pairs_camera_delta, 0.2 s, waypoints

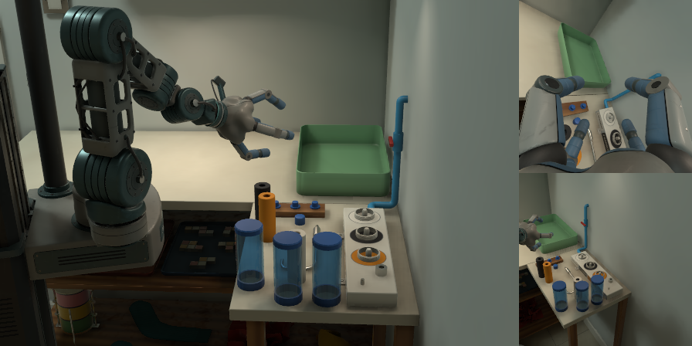R 27 -104 1636, 72 14 68, 63 30 -72, 98, tips 0 -60 158, 57 0 159, 0 57 159, -57 0 159. Base. Camera 812, -3 -92 -40

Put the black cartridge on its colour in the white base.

position x=+1 y=+46 z=+20 rotation rx=-16.8 ry=-0.7 rz=+3.2 grip=-26 thumb thumb_x=+0 thumb_y=+10 thumb_z=-1 index index_x=-11 index_y=+0 index_z=-3 middle middle_x=+0 middle_y=-11 middle_z=-3 ring ring_x=+11 ring_y=+0 ring_z=-3 | base forward=+0 left=+0 turn_left=+0.0
